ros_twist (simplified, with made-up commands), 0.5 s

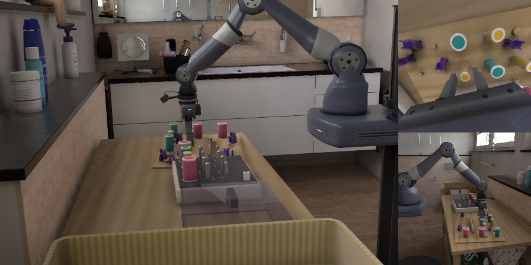R 578 -147 846, 0 0 -100, 0 -100 0, 39. Base. Camera 703 1532 1256, -9 -97 -23, -99 10 -3

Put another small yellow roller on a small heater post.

twist: {linear: {x: 0.001, y: 0.000, z: -0.002}, angular: {x: 0.00, y: 0.00, z: 0.00}}
gripper: {position: 0.019}
cmd_vel: {linear: {x: 0.000, y: 0.000}, angular: {z: 0.000}}
